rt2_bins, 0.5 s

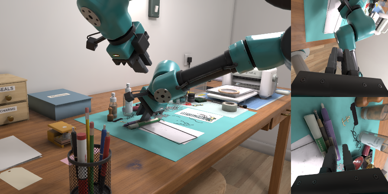R 958 -185 31, 55 -10 -83, 82 -15 56, 17. L 827 0 239, -3 -70 -72, 5 -72 69, 14. Camera 413 523 322, 59 -77 -24, -79 -61 3

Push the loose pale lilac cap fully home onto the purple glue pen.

0 130 127 127 128 132 128 207 128 128 128 128 128 128 232
